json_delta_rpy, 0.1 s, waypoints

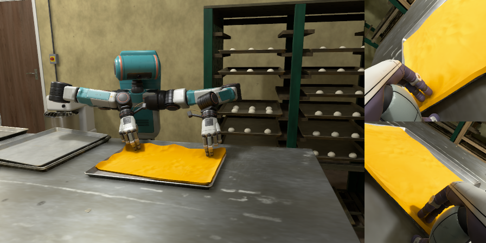R 525 87 25, -1 24 -97, 99 14 2, 28, tips 15 25 122, 24 68 123, 6 69 123, -9 31 78, -18 32 70. L 590 405 24, 3 14 -99, -100 4 -2, 29, tips 15 -25 122, 24 -69 123, 6 -69 123, -9 -31 79, -18 -33 71. Camera 1801 401 424, -97 -9 -22, -8 100 -2

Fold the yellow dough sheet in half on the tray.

{"right": {"position": {"x": 0.1, "y": 1.3, "z": 2.5}, "rotation": {"roll": 0.0, "pitch": 0.1, "yaw": 0.0}, "grip": 0.21, "thumb": {"thumb_x": 0.0, "thumb_y": 5.0, "thumb_z": 0.0}, "index": {"index_x": 0.0, "index_y": -6.0, "index_z": 0.0}, "middle": {"middle_x": 0.0, "middle_y": -5.0, "middle_z": 0.0}, "ring": {"ring_x": -0.2, "ring_y": -0.2, "ring_z": -0.3}, "little": {"little_x": 0.1, "little_y": -0.5, "little_z": 1.2}}, "left": {"position": {"x": 0.9, "y": 1.7, "z": 2.4}, "grip": 0.19, "thumb": {"thumb_x": 0.0, "thumb_y": -8.0, "thumb_z": 0.0}, "index": {"index_x": 0.1, "index_y": 4.4, "index_z": -0.1}, "middle": {"middle_x": 1.0, "middle_y": 5.0, "middle_z": 0.0}, "ring": {"ring_x": -0.9, "ring_y": 0.2, "ring_z": -0.7}, "little": {"little_x": 0.5, "little_y": -0.3, "little_z": 0.5}}}
